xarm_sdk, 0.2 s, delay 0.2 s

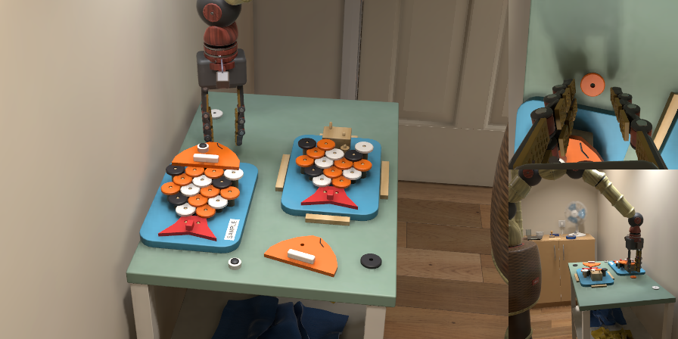R 684 273 834, 0 0 -100, -71 -70 0, 43. Base. Camera -243 1334 1669, 52 -65 -55, -79 -62 -2
arm.set_servo_cartesian([683.6, 272.8, 834.2, 180.0, 0.0, -45.3])
arm.set_gripper_position(277)
base.move(0.0, 0.0, 0.0)

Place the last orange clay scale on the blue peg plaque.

arm.set_servo_cartesian([684.6, 273.3, 820.2, 180.5, 0.0, -45.4])
base.move(0.2, 0.0, 0.0)
